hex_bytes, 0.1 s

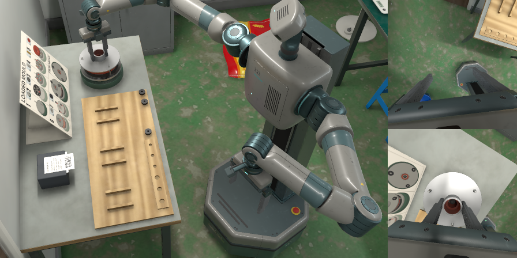R -385 1484 1573, 0 100 0, 85 0 52, 55. L 215 1314 758, 0 100 0, -60 0 80, 128. Base. Camera 1608, 3 79 61, 100 -3 0

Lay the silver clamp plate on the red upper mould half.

7FB804809800800800A75800800800800800800000800800800
